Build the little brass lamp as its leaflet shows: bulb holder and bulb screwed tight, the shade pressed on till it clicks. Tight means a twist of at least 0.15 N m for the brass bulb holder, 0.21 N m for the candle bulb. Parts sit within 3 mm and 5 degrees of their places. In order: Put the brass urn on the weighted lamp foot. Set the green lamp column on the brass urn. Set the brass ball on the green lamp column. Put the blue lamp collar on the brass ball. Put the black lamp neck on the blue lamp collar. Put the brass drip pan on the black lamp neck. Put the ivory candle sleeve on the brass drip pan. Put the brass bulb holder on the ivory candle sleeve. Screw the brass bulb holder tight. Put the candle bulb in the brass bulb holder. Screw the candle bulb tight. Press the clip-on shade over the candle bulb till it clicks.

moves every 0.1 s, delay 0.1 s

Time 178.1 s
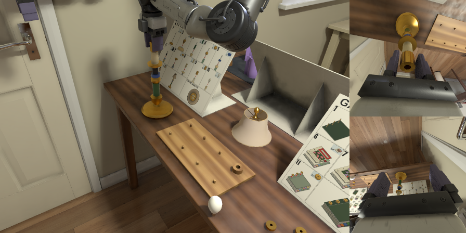C537 R391555454500600500447500585094e440522518 L484586469501600500563500423038e537549408

L500499500499444501500
L500500501499444500500e522515530
L500500500500455500500
L500500500500477500500
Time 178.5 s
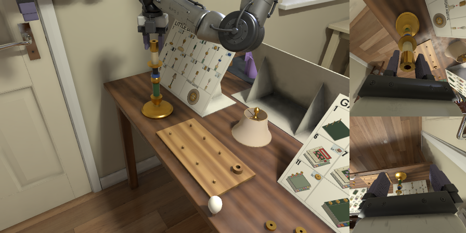C537 R391555454500600500447500585094e439522518 L484586469500600500600500492038e547556419

hold
hold
hold
L500500500500500500485
hold
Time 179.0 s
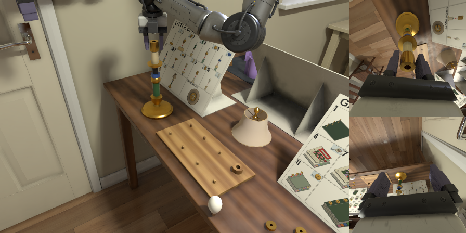C537 R391555454500600500447500585094e440522518 L484586469500600500600500503038e549557423

hold
hold
hold
hold
L500500500500513500500
